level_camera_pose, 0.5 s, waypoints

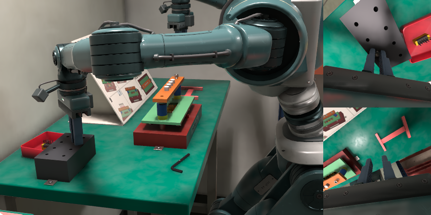R 63 257 1409, 0 100 -1, 52 0 86, 24. L -224 388 911, -1 100 -1, -50 0 86, 12. Base. Camera 456, -1 32 95, 100 3 0
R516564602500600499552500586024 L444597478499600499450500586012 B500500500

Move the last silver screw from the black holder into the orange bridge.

R515565598500600499541500591024 L444592478499600499450500586000
